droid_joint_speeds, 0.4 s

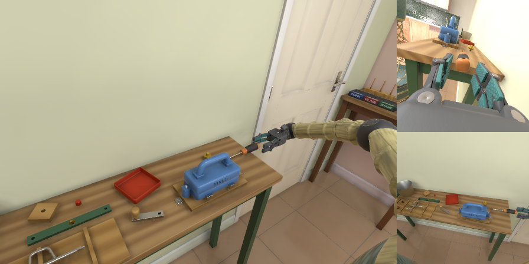R joints 84 62 54 48 15 -103 -124, 723 -643 877, 6 100 -5, 100 -6 -1, 52. Torso joints 645. Base. Camera 191 196 1514, 65 -54 -53, -60 -80 7

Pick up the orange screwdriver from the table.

[0.02, 0.01, 0.00, 0.03, -0.01, 0.02, 0.00, 0.53, 0.000, 0.000, 0.000, 0.000]
